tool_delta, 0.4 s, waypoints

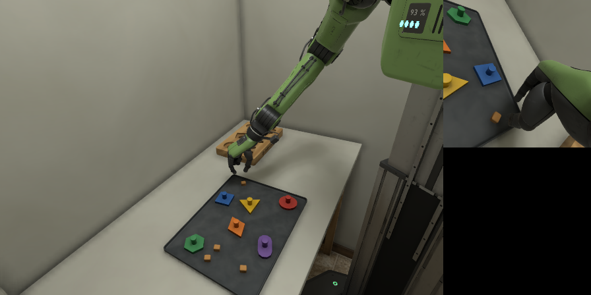R 18 560 749, -2 100 5, -99 -1 -14, 14, tips 15 27 124, 15 67 126, 7 44 74, -10 40 66. Base. Camera 632, -5 52 85, 100 9 0

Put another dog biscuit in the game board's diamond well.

R506492518500499499501t500500501i500500500m500500500r500500499 B500500500
